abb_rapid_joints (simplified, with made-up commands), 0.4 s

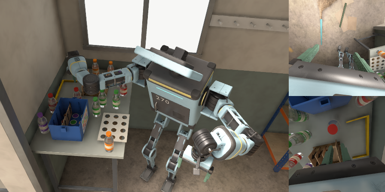R joints 109 24 88 98 91 94 28, 202 -690 191, 0 0 -100, 49 -87 0, 24. L joints 123 44 -74 82 96 -115 41, 528 307 377, 0 0 -100, 0 -100 0, 110. Torso joints 452. Base. Camera 1113 356 1255, -66 -35 -66, -52 85 7
T_ROB_R: MoveAbsJ [109.3,24.2,87.6,98.1,91.1,93.6,28.2], v10, fine, tool0;
T_ROB_R: g_MoveTo 24.3;
T_ROB_L: MoveAbsJ [122.9,44.5,-73.7,82.4,95.9,-115.3,40.6], v10, fine, tool0;
T_ROB_L: g_MoveTo 110.0;
Set_torso [452.2];
Set_base [0.0,0.0,0.0];

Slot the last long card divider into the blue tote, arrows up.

T_ROB_R: MoveAbsJ [108.9,39.9,89.2,92.2,91.4,92.3,18.5], v300, fine, tool0;
Set_base [-0.1,-0.2,0.0];
